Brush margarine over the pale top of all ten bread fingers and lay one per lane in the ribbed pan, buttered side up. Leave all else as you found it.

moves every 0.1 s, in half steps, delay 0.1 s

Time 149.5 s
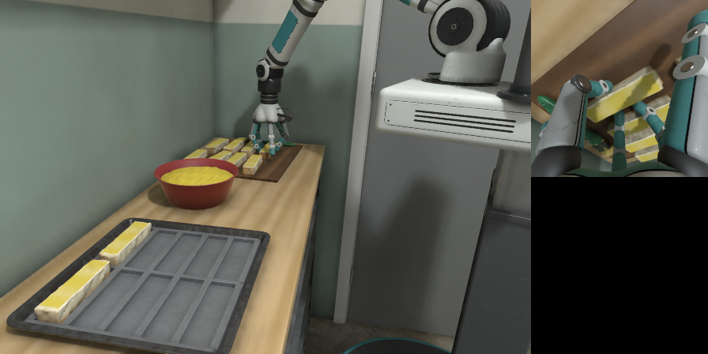C520 R504590564500600500402500520039t500473647i612463630m517522647r484522646l388464630e550454510

Rt500501500m499498500r500499500
Rt500504498i499501501m498496498r502497499l502501502
R501494498t500505497i495502504r502497498l506502505
R501468498t500506498i494502505m497495498r503496499
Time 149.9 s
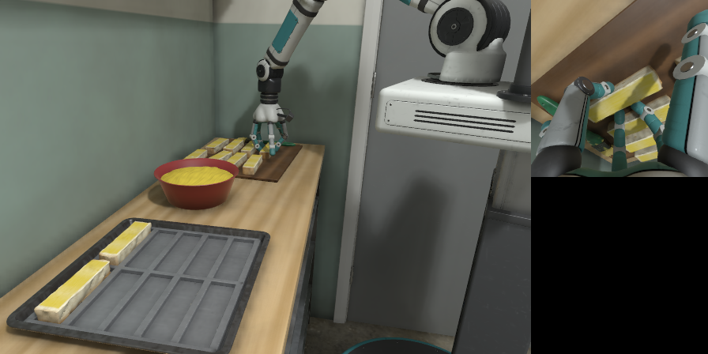C520 R503590564500600500402500520036t500474646i612464630m515521647r485521646l389464630e550454510

R501438498i494502505l506502505
R501412498i494502505r502497499l506502505
R499402492i494502505r502497498l506502505
R490420465i494502504l506502504
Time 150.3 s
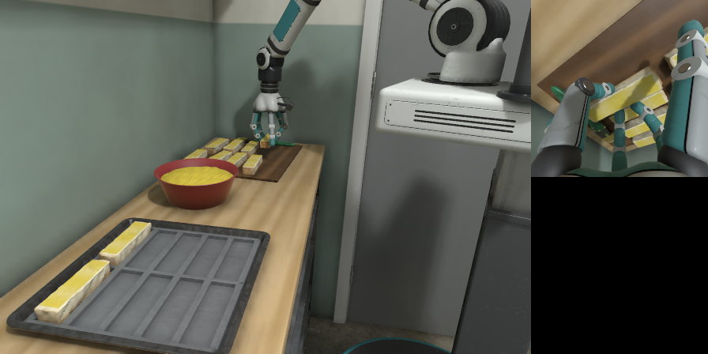C520 R503576564500600501402500520034t500475646i604466637m515520647r486520647l396466637e554443505

R479448438
R472476414
R467494402i497501502l503501502
R465502395
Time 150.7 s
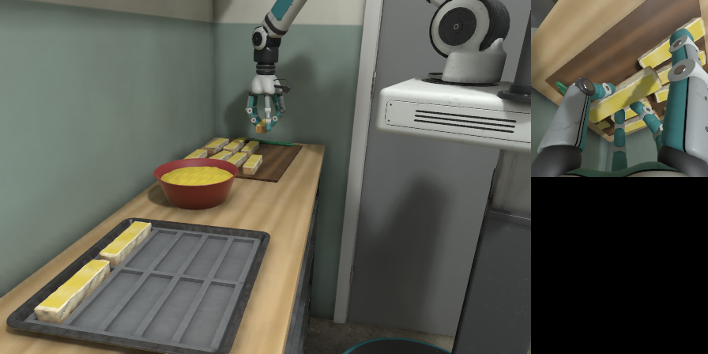C520 R497567546500600501402500520033t500476646i598468640m515520647r486520646l402468640e553435495

R465502395
R468502395
R467500396497498500500
R467500396
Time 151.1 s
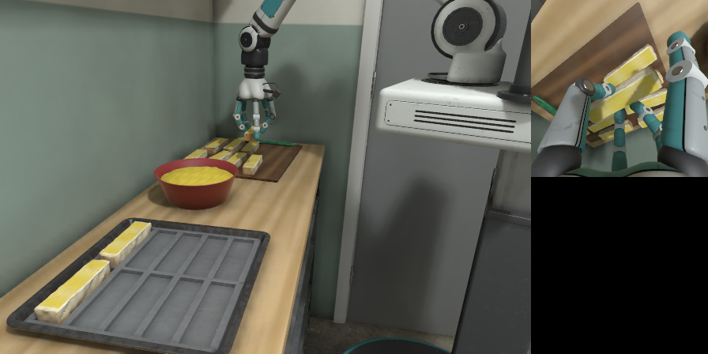C520 R490567523500600501402500519032t500476646i596469642m515520646r486519646l404469642e549432484

R465500395
R465502395
R467502396
R468502398
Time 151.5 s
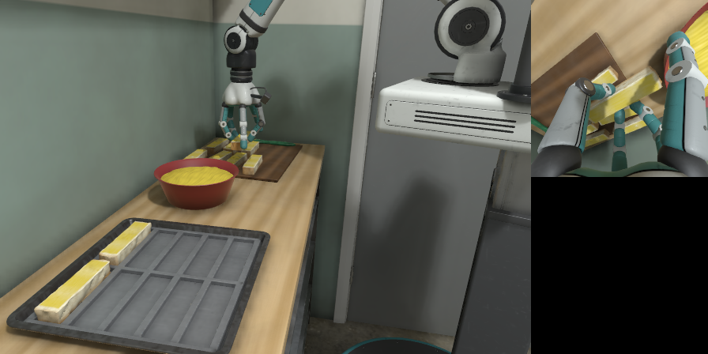C520 R482568500501600500402500519032t500476646i596469642m515520646r486519646l404469642e545430474

R467500396
R465500398
R465500398
R467500396
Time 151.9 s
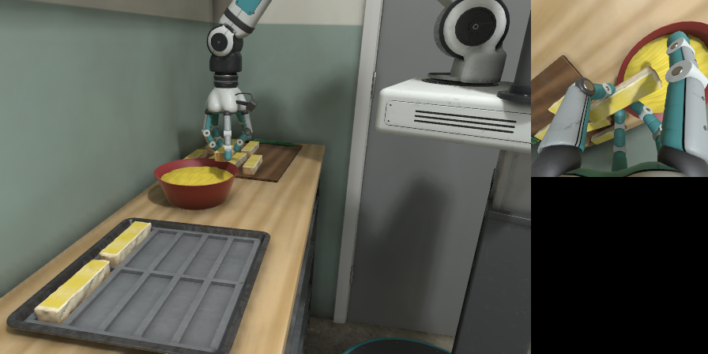C520 R475569481501600500402500519032t500476646i596469642m515520646r486519646l404469642e541431464

R467502396
R467502396
R468500398499498502500
R467500396
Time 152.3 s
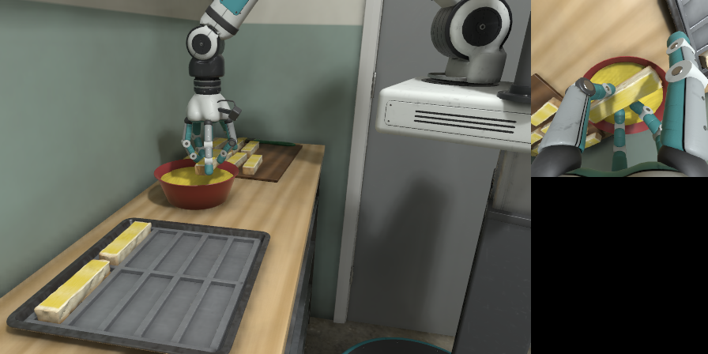C520 R467569458501600500402500519032t500476646i596469642m515520646r486519646l404469642e537433453

R467502396
R467500396
R467500396
R467500396
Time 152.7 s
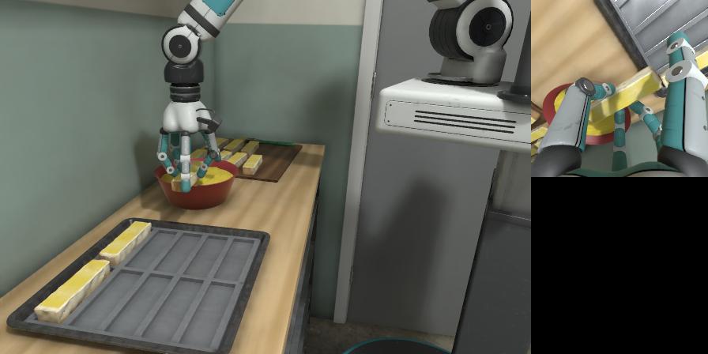C520 R459570435500600500402500518032t500476646i596469642m515520646r486519646l404469642e533439442

R467500399
R468502401
R470508408
R480530434
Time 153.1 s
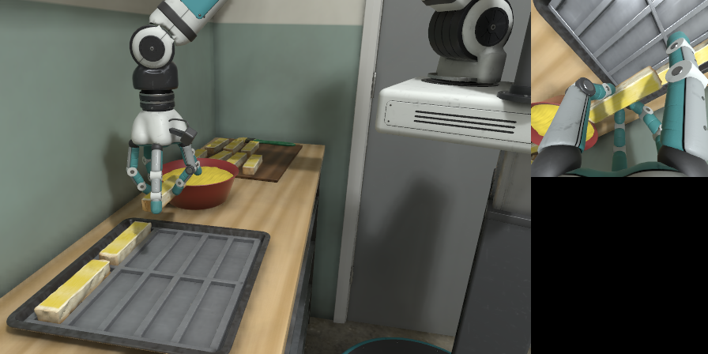C520 R451571410500600500402500518032t500476646i596469642m515520646r486519646l404469642e529447432

R490554463
R497564487
R501556498
R502532501
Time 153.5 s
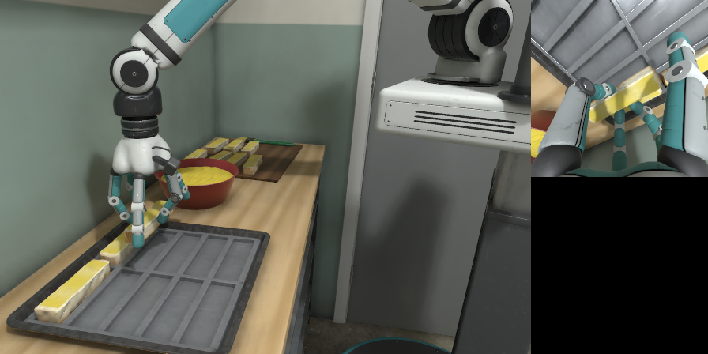C520 R449584405500600500402500518032t500476646i596469642m515520646r486519646l404469642e525456428

hold
hold
R504496501
R504500501
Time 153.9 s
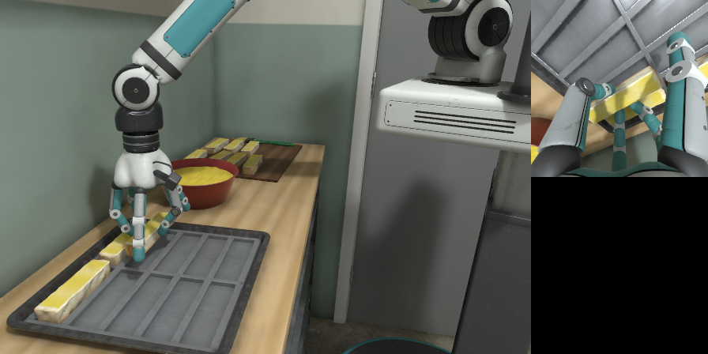C520 R449585405500600500402500518032t500476646i596469642m515520646r486519646l404469642e524457428

R503512500
R502524501
R502528501
R503524500r501499500
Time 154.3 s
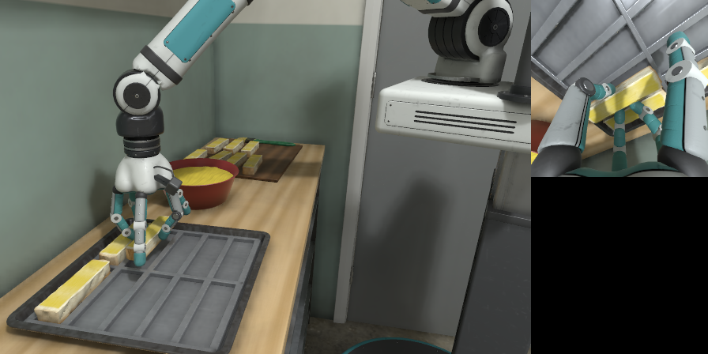C520 R449589405500600500402500518032t500476646i596469642m515520646r486519646l404469642e523460428

R503512500t500501500m499499500
R504504501t500499500m500501500r500501500
Rm501501500
R502500501t500499500r499501500
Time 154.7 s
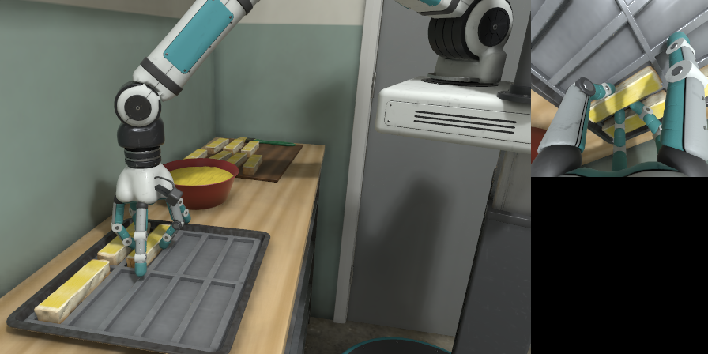C520 R449592405500600500402500518034t500475647i596469642m515520647r486520646l404469642e522461427

Rt500499500m501501500
Rt500497500m502503500r498502500
Rt500494500i505498496m504506500r496505500l495499497
Ri511496492m505507500l490497493
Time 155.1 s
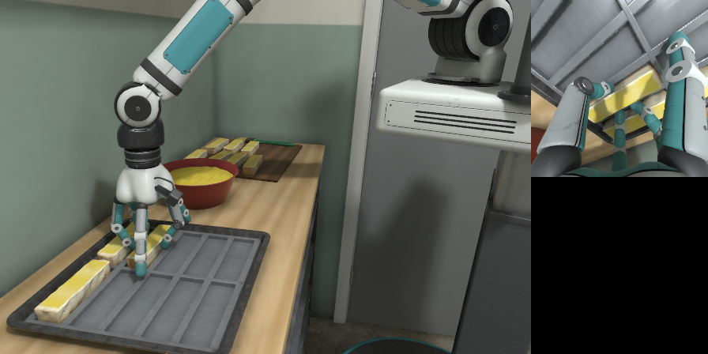C520 R449592405500600500402500518039t500471647i597469641m516521646r484522646l402469641e522461427

R503494500i512496491m505508501r496505501l486495490
R502472501i510497493m505507501
R502444501t500499500i507498495m504507501r497503501l494498494
R506422508m501501500r499501500
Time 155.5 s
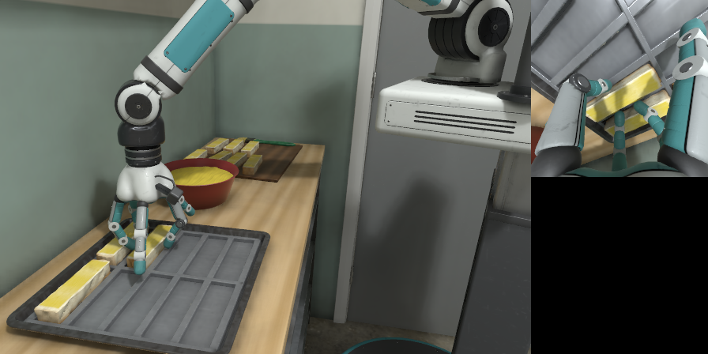C520 R449587405500600500402500518052t500468647i611464631m521529647r481527647l390464632e524457428

R510414519i502499498m498498500l497499497
R520436548l498499498
R530466577
R535488595l496499496
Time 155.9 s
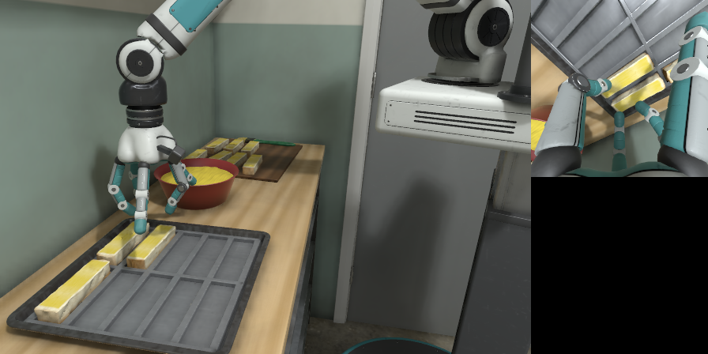C520 R453574415500600500402500518051t500467647i612463630m520527646r480527647l391464633e530445434

R537496599l496499496
R539500600
R539498600
R539498600501502498500
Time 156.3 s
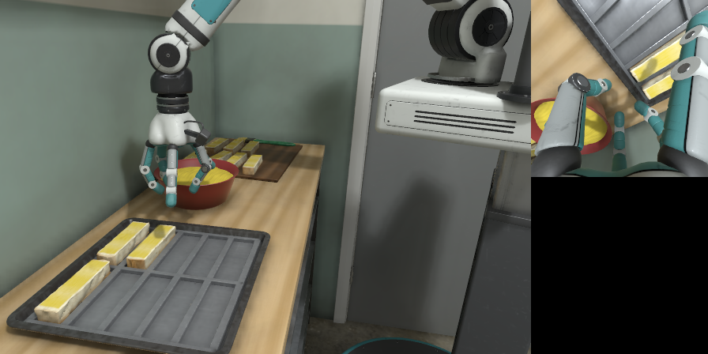C520 R460574434500600499402500518050t500467647i612463630m519527646r480527647l391465633e533439444

R540498599
R539498600
R540500601502502501500
R540500601
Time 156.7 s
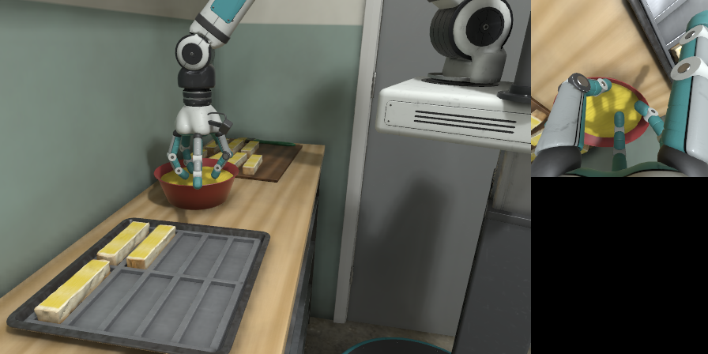C520 R467574456500600499402500519050t500467647i612463630m519527646r480527647l391465633e536435455

R539500600
R539498600
R539498600
R540498599501502498500
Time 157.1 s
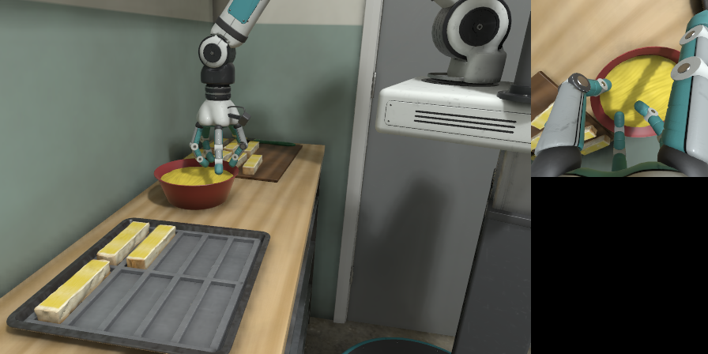C520 R475574478500600500402500520050t500467647i612463630m519527646r480527647l391465633e540433466

R539498600
R539500600
R540500601
R539498600
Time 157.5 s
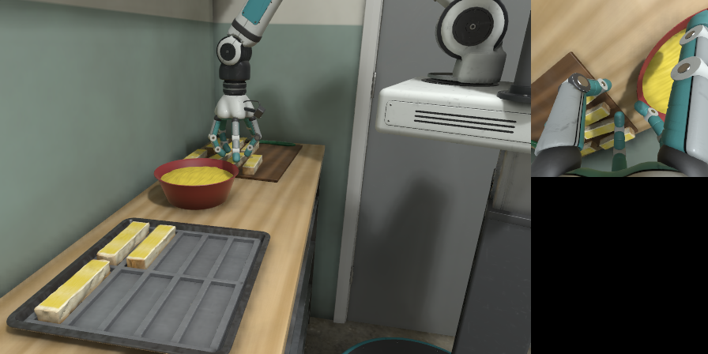C520 R483574500500600500402500521050t500467647i612463630m519527646r480527647l391465633e544433477

R539500600500502500500
R535504589
R531510575
R520522548
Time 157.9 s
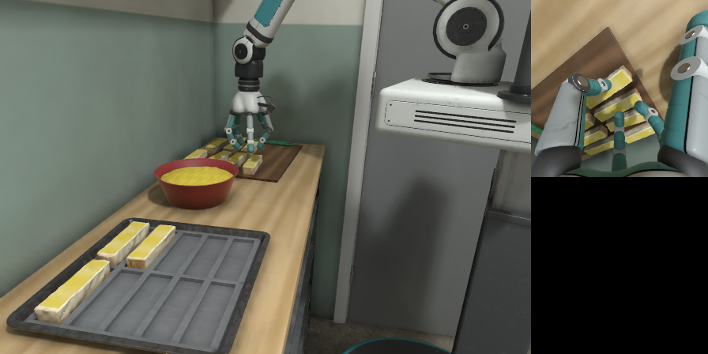C520 R491575520500600499402500521050t500467647i612463630m519527646r480527647l391465633e547435486

R509536520
R503528505
hold
hold
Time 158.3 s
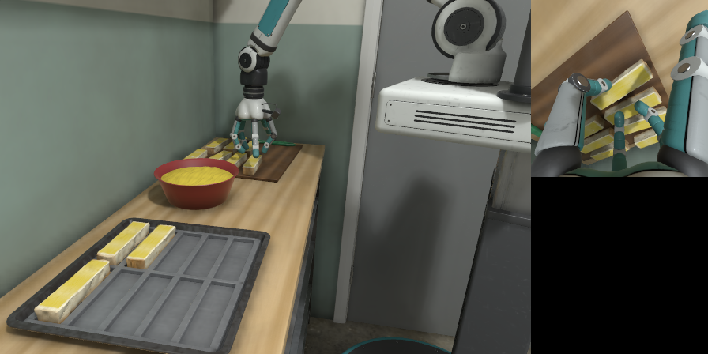C520 R492581525500600499402500521050t500467647i612463630m519527646r480527647l391465633e545438489

hold
R500520500502498501500
R500542503502494501500
R500544503
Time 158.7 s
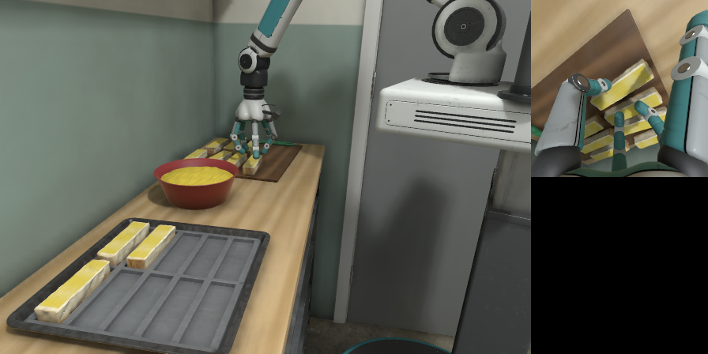C520 R492584525500600500402500520050t500467647i612463630m519527646r480527647l391465633e543441491

R502530501t500502500m499499500r501499500
R503516500500500500500t500506500m497496500r503496500
R503508500m495493500r505493500
Rt500505500m497496500r503496500
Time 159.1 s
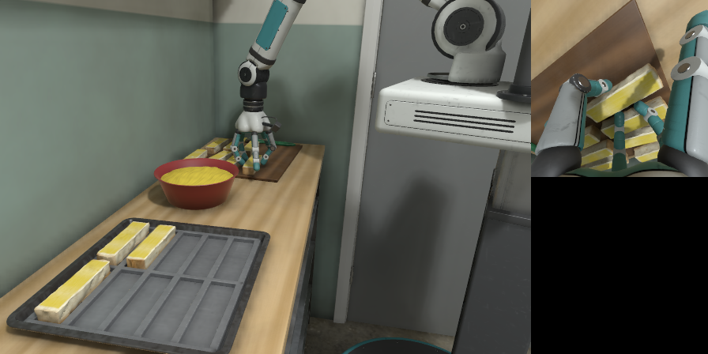C520 R492590525500600500402500519044t500471647i612463630m518525647r482525647l391465633e541444492

Rt500505500m497496500r503496500
Rt500501499m500499499r501499499
Rt500504498i499500501m498496498r503497498l498499498
Rt500505497i496501504r503496498l501500501
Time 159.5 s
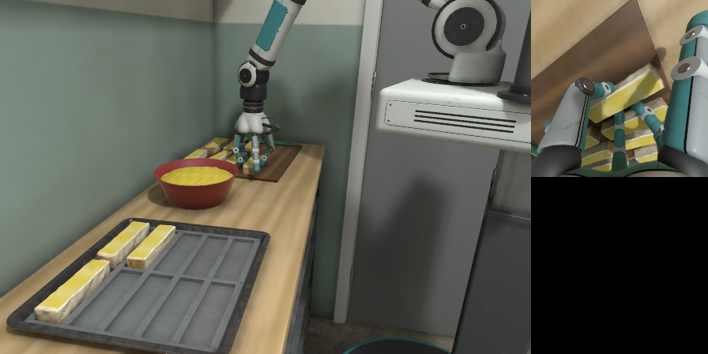C520 R492590525500600500402500519037t500473647i612463630m516522647r484522647l391465633e541444492

Ri494502505m497497499l503501503
R503498500i494502505l504501503
Ri495502504
Ri494502504l503501502
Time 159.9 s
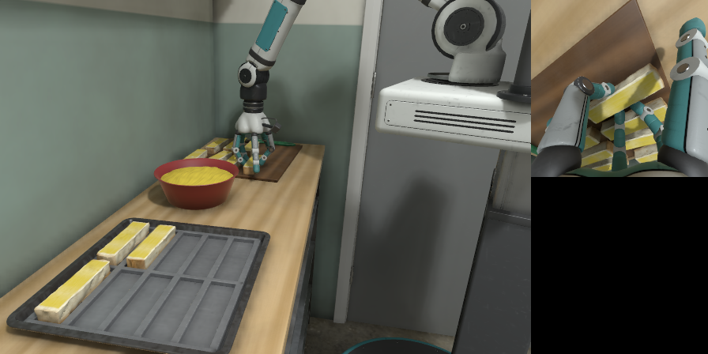C520 R492590525500600500402500519035t500475646i606465635m514521646r485521646l395466636e541444492

Ri495502504m499497499l504501503
Ri495502503l505502503
hold
R503482500
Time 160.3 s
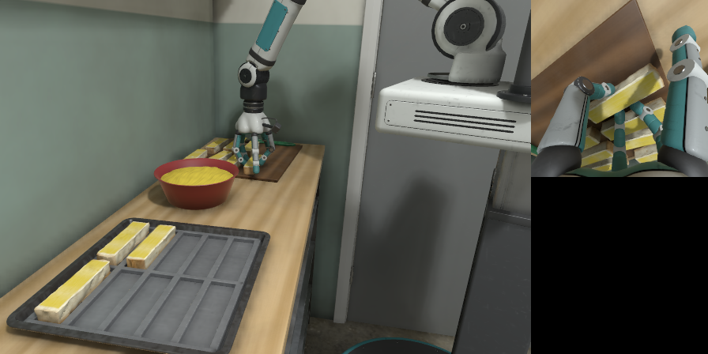C520 R492590525500600500402500519034t500475646i599468640m515520646r486520646l400467639e541444492

R503454500i497501502r501497499l504501502
R503426500
R503404500
R498408483
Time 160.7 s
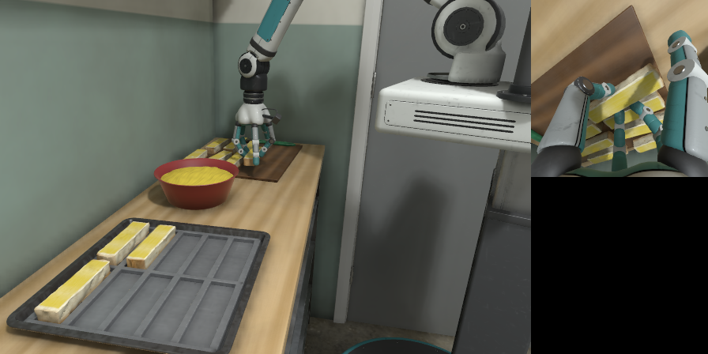C520 R492579525500600500402500519033t500475646i596469642m514520646r485520646l404469641e547435488

R489434457
R478464430
R471486410
R470498399
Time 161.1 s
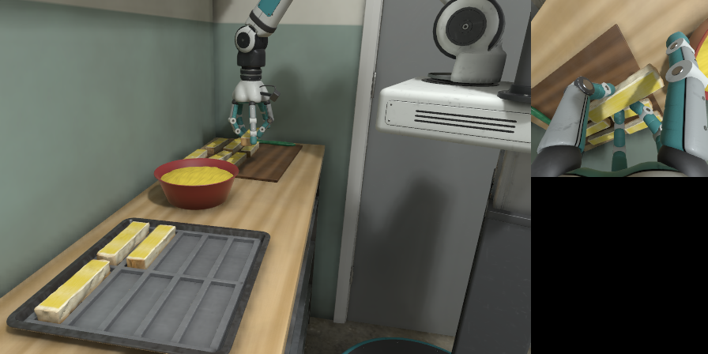C520 R489567514500600500402500519033t500475646i596469642m514520646r485520646l404469641e549429479

R469502396
R469502396
R468500398
R470500399t500503499m498499499
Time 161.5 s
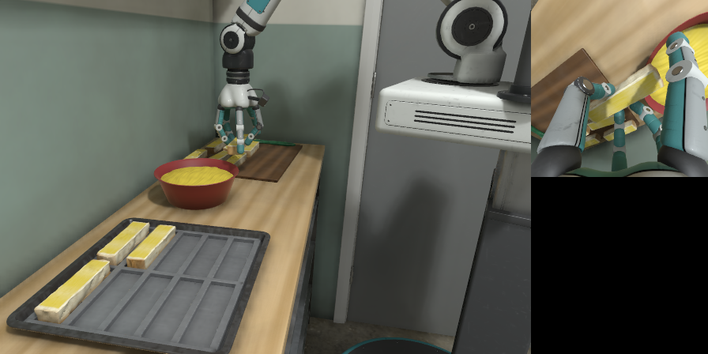C520 R481567491500600501402500519033t500475646i596469642m514520646r485520646l404469642e545428468

R470500399
R470502399
R470502399
R471502398
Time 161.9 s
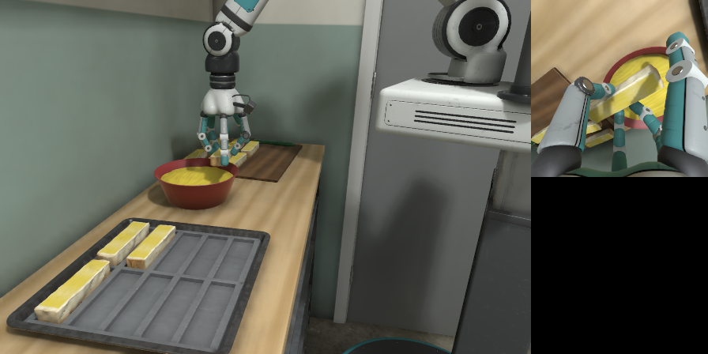C520 R474568469500600501402500519033t500476646i596469642m514520646r485520646l404469642e542430458

R468500398
R468500398
R470500399
R470500399
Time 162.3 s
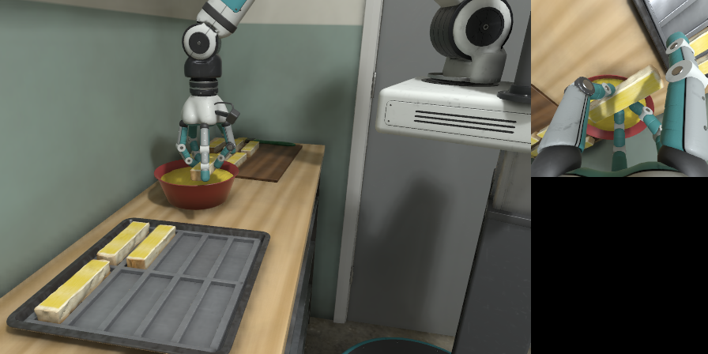C520 R466569444500600501402500519033t500476646i596469642m513520646r485520646l404469642e538433447

R471500398
R471500398499498502500
R470502399
R470502399
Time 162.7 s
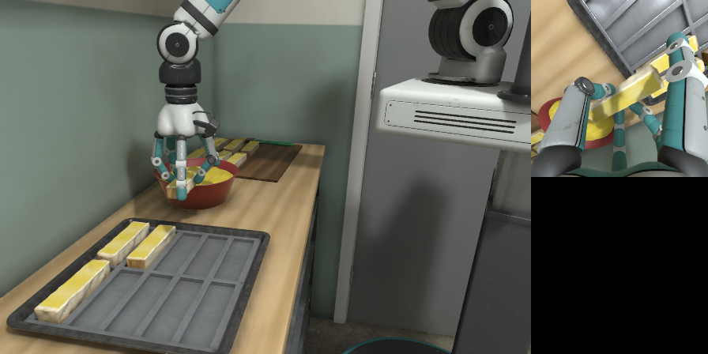C520 R459569421500600501402500518033t500476646i596469642m513520646r485520646l404469642e534439437

R470500399
R468500398m500497499r502497498
R468500398
R471500398
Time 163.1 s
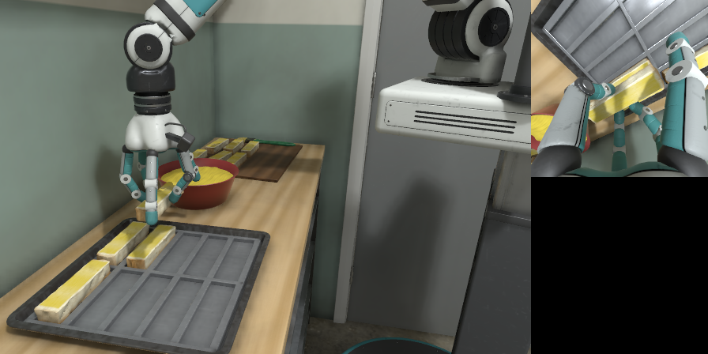C520 R452570398500600501402500518033t500475646i596469642m514519646r486520646l404469642e530448426

R471500398
R471502400
R470504405
R476518423
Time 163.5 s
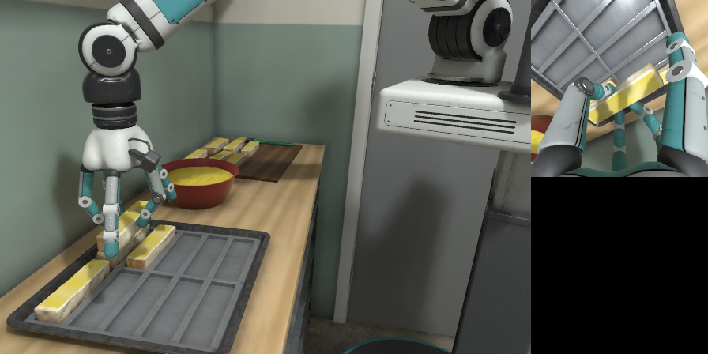C520 R445571376500600501402500518032t500475646i596469642m514519646r486519645l404469642e527461416

R487544453
R497560479
R499560494m498499499r501497499
R503544500
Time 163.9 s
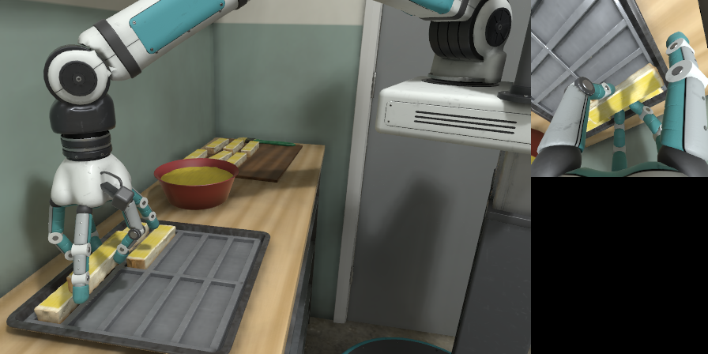C520 R443581369500600501402500518032t500475646i596469642m514519646r486519645l404469642e524474412

R504520501
hold
hold
hold
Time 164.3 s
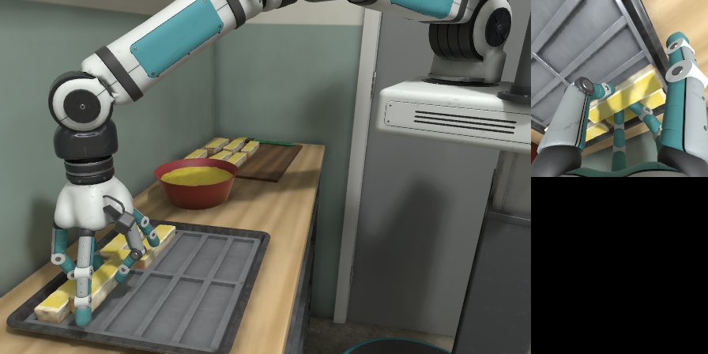C520 R443585369500600500402500518032t500475646i596469642m513520645r485519645l404469642e524475411

hold
R502512501
R500526503
R502530504
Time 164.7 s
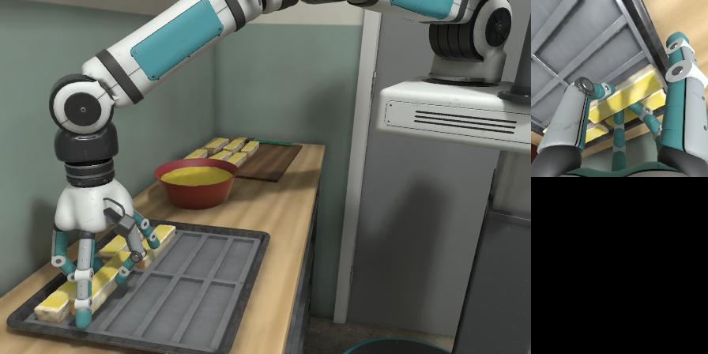C520 R443589370500600500402500518032t500475646i596469642m513520645r485519645l404469642e523478411

R502522501m500499500r501498500
R504512501t500501500r500499500
R504504501t500499500m500501500r500500499
Rm500501500r500500499
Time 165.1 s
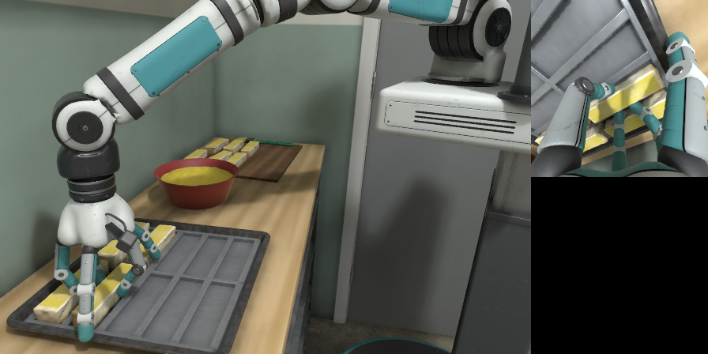C520 R443592370500600500402500518034t500474646i596469642m514520646r485520646l404469642e523480411

Rt500499500m501501500r499501500
Rt500499500m501501500
Rt500497500m503503500r498503500
Rt500496500m504505500r497504500
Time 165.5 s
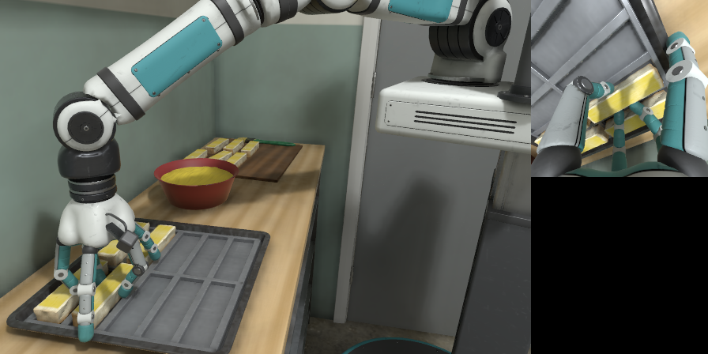C520 R443592370500600500402500518037t500472646i596469642m514521645r484521646l404469642e523480411

Rr497504500
R502496501m503505501
R502472501r498503501
R502444501t500499500i501499499m503505501r498504501l498499499
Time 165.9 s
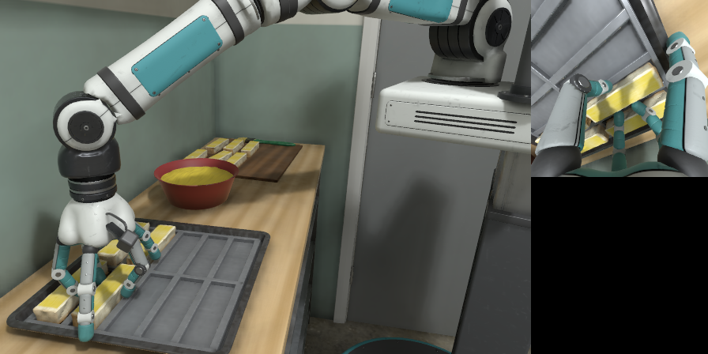C520 R443590370500600500402500518045t500469646i596469642m518525646r481524645l404469642e523479411

R505420509i509497494m502502501r499502501l491497494
R509414523t500498500i513496491l489497492
R516434553i512496491l489497492
R523468582i508497493l492498494
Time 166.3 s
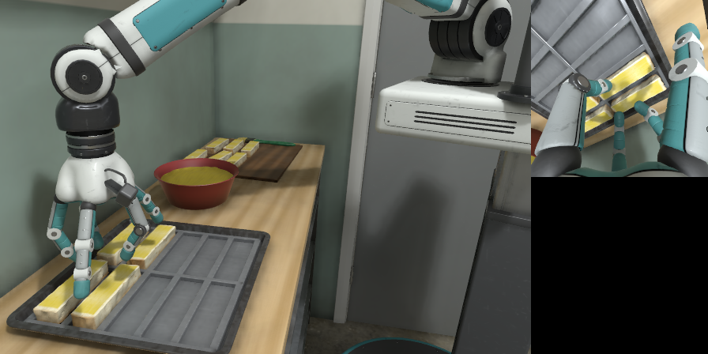C520 R445574378499600500402499518050t500467646i609465633m520527646r480526646l393465633e526464415

R526488600i505498496
R526496606i503499497r500501500l496499497
R528498607
R528498607i501500499
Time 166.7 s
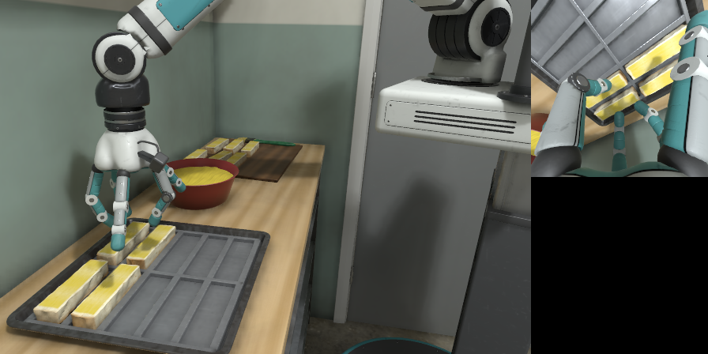C520 R449574398500600500402500518050t500467646i610464631m520527646r480527646l388464630e528451426

R528498607i504499496
R528498607501502498500i504499496
R526498606
R526498606
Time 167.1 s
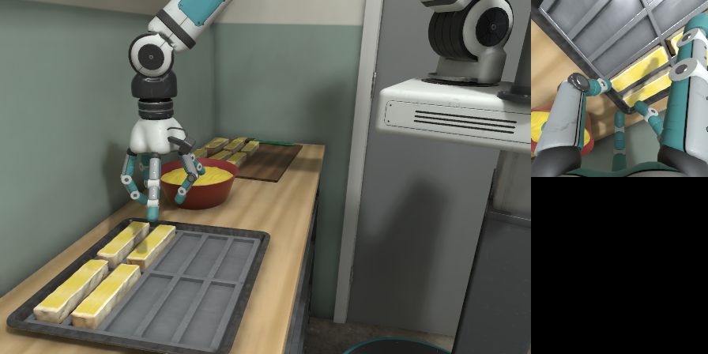C520 R455574424500600500402500519050t500467646i611464631m519527646r480527646l387464630e530444437

R528498607
R528498607
R529498605
R526498606500502500500
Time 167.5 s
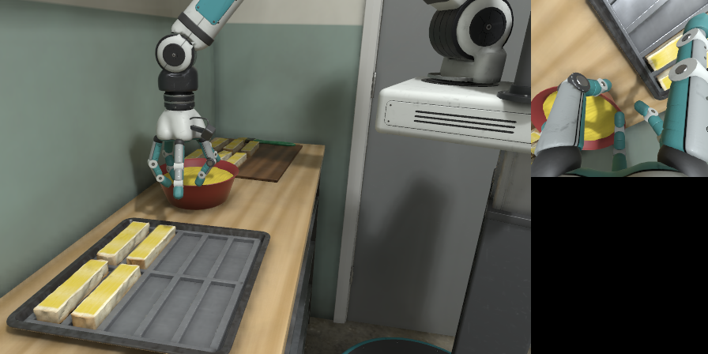C520 R461574447500600500402500519050t500467646i611464631m520527646r480527646l388464630e533439448

R528498607
R528498607
R526498606
R528500607
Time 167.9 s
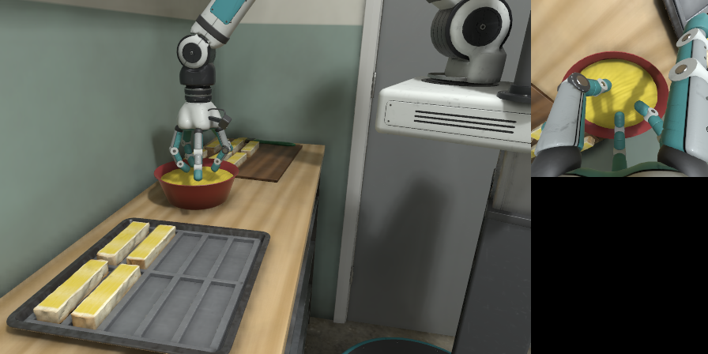C520 R466574470500600499402500519050t500467646i611464631m520527646r480527646l388464630e535437459

R528498607
R528498607l500500499
R528498604
R526498606502502501500
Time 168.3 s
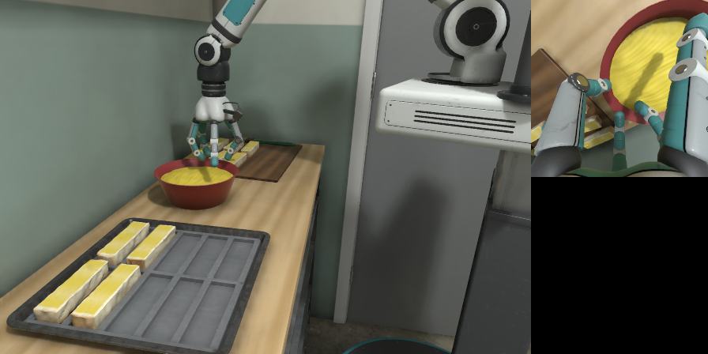C520 R471574494500600499402500520050t500467646i611464631m520527646r480527646l388464629e537437471

R528498607
R528500607l500500501
R528500607l501500501
R526498606l500500501
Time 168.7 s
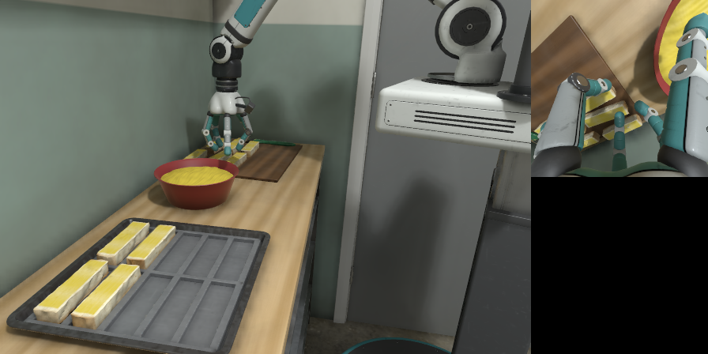C520 R476574514500600499402500520050t500467646i611464631m520527646r480527646l387464629e540439482

R526498606501502498500
R528500607
R528498607
R529498605
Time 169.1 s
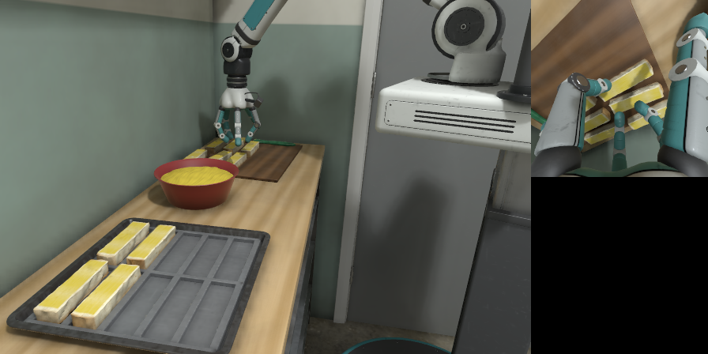C520 R482574540500600499402500521050t500467646i611464631m520527646r480527646l387464629e543443493

R526498606
R526500606
R525502594
R521508580
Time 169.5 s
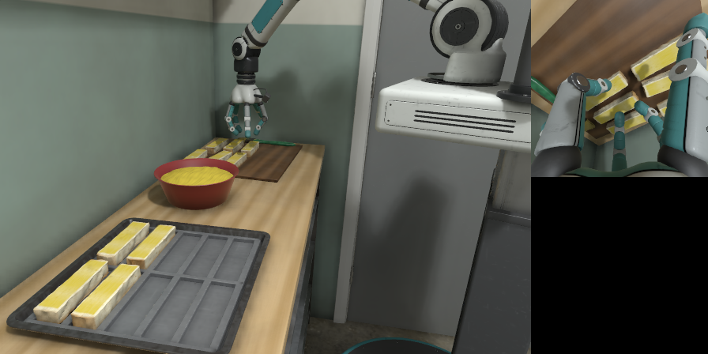C520 R487575562500600499402500521050t500467646i611464631m519527646r480527646l387464629e545450504

R515524551
R508538522
R502528504
hold
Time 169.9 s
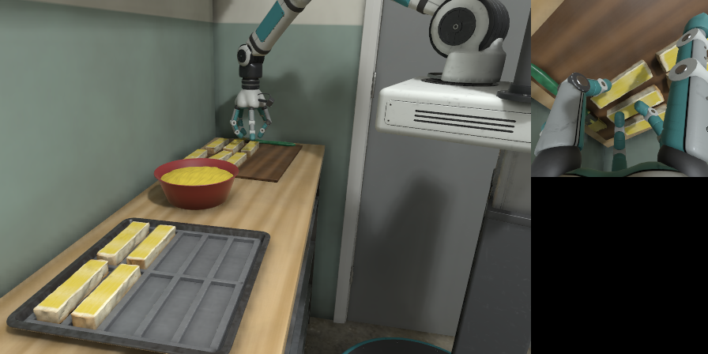C520 R488581567500600499402501521050t500467646i611464631m520527646r480527646l387464629e545457508

hold
hold
hold
hold
R502520501
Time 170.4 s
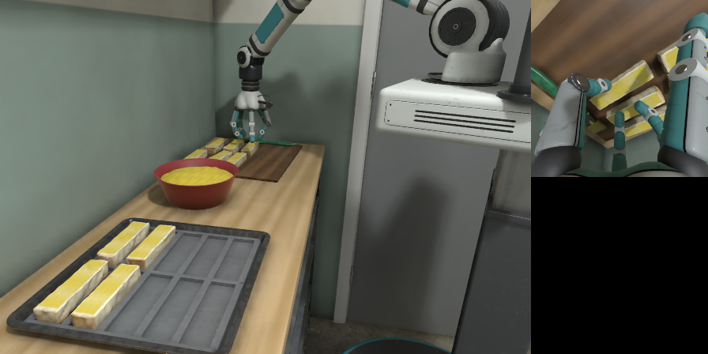C520 R488581567500600500402500521050t500467646i611464631m520527646r480527646l387464629e545457508

R502540501
R502544501
R502530501t500501500i502499498m499499500r501499500
R503518500t500505500m497496500r503496500
